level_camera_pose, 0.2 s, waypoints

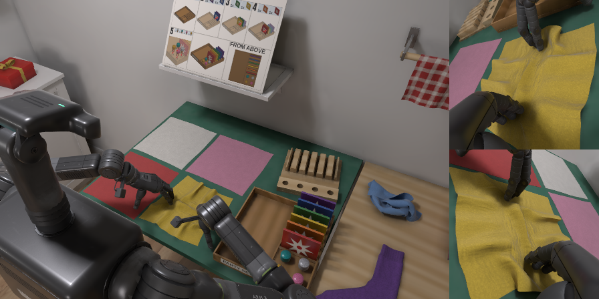R -85 937 658, 1 100 -6, -24 6 97, 96, tips 15 -12 123, 21 106 124, 4 106 126, -13 107 121, -28 104 102. L -271 937 771, -6 100 -1, -97 -6 -24, 96, tips 15 12 123, 22 -105 124, 4 -106 125, -13 -106 121, -28 -104 103. Base. Camera 956, -2 67 74, 100 3 0
R479734415501600494476506597096t500500500i500500500m500500500r500500500l500500500 L432734443494600499403494476096t500500500i500500500m500500500r500500500l500500500 B500500500

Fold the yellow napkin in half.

R479735414502600493476507597096i500499500m499495501l501500500 L432735443493600499403493476096i499500501m499504501
